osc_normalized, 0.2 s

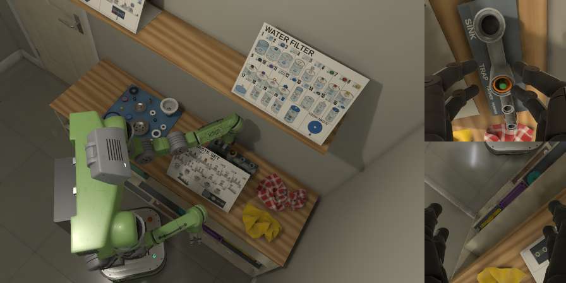R 362 -141 160, 0 0 -100, 0 100 0, 126, tips 18 -74 147, 18 74 147, -18 74 147, -18 -74 147. L 640 300 146, 1 0 -100, 85 52 1, 42, tips 18 29 147, 18 -29 147, -18 -29 147, -18 29 147. Base. Camera 199 -472 1775, 19 43 -88, 97 -20 12

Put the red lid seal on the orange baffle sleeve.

[0.000, 0.000, 0.000, 0.000, 0.000, 0.000, -1.00, 0.000, 0.000, 0.000, 0.000, 0.000, 0.000, 0.000, 0.000, 0.000, 0.000, 0.000, 0.000, -0.197, 0.172, 0.097, -0.001, 0.003, 0.019, 0.33, 0.000, 0.000, 0.000, 0.000, 0.000, 0.000, 0.000, 0.000, 0.000, 0.000, 0.000, 0.000, 0.000, 0.000, 0.000]
